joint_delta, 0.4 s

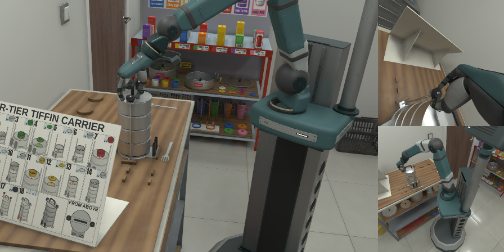R joints 38 13 108 20 -14, 502 -335 1147, -6 -14 -99, 89 -46 1, 19, tips 15 24 124, 15 71 125, 7 44 74. Torso joints 701. Base. Camera 1325 459 1620, -74 -51 -45, -59 80 6

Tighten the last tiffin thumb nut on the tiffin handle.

R525481549450901494t500504500i500496500m500500500 B500500500
